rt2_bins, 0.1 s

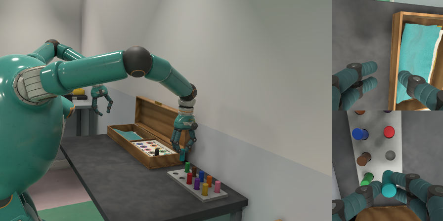R 553 -322 124, 1 1 -100, -100 1 -1, 11, tips 0 -15 145, 12 12 146, -12 13 147. L 417 273 163, 25 0 -97, 97 -1 25, 26, tips 0 22 145, 12 -21 146, -12 -21 147. Base. Camera -85 -1286 508, 49 85 -19, 87 -48 6

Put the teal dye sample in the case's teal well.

0 130 138 129 128 128 128 255 128 128 128 128 128 128 128 128 128 128 128 128 128 128 128 202 128 128 128 128 128 128 128 128 128 128 128 128
